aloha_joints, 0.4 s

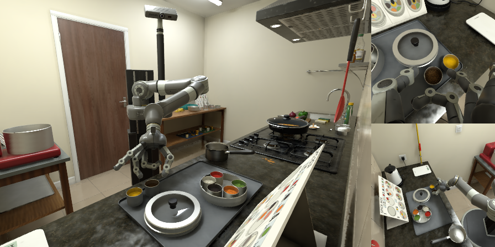R joints -58 83 -73 124 125 58 -2, 673 -68 88, 68 -19 -71, -24 -97 2, 69, tips 0 -47 176, 30 126 155, 0 45 178, -30 -25 119. Torso joints 850. Camera 1299 -174 419, -91 35 -22, 36 93 0
[-1.017, 1.457, -1.267, 2.172, 2.178, 1.016, -0.031, 0.45, 0.000, -0.047, 0.176, 0.030, 0.126, 0.155, 0.000, 0.045, 0.178, -0.030, -0.025, 0.119, 0.850]

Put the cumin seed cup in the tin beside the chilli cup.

[-1.008, 1.474, -1.257, 2.172, 2.197, 1.030, -0.050, 0.45, 0.000, -0.047, 0.176, 0.030, 0.126, 0.155, 0.000, 0.045, 0.178, -0.030, -0.025, 0.119, 0.850]
